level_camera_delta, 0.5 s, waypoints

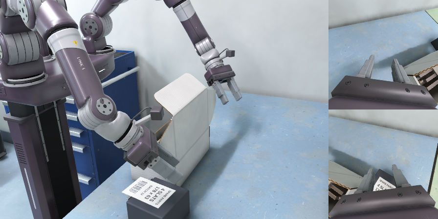R 2 415 609, 70 71 6, 8 0 -100, 50. L 219 410 1024, 35 71 -62, -87 0 -49, 50. Base. Camera 571, -2 40 92, 100 5 0

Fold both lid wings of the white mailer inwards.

R455497549500501500500 L442496511501501500500 B500500500
